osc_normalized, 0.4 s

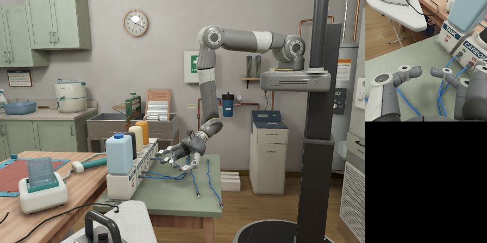R 461 419 823, 33 75 -58, 94 -34 9, 18, tips 0 -22 158, 30 122 160, 0 19 160, -30 123 159. Camera -16 1428 1276, 40 -89 -21, -92 -40 -2

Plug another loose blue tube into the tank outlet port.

[-0.177, -0.036, -0.036, -0.089, -0.001, 0.429, 0.77, 0.000, 0.000, 0.000, 0.000, 0.000, 0.000, 0.000, 0.000, 0.000, 0.000, 0.000, 0.000]
